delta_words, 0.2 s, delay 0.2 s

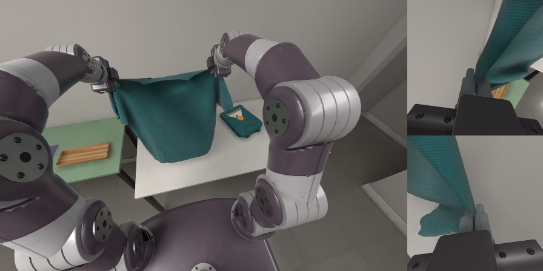R 43 304 578, -17 67 72, -16 -74 65, 6. L -332 305 489, -18 67 72, 16 74 -65, 7. Base. Camera 1860, 0 79 62, 100 0 0

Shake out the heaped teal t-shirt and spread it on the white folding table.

R right 1 down 4 away 8 tipaway 0 close 2 L right 1 down 3 away 8 tipaway 0 close 2 B500500500
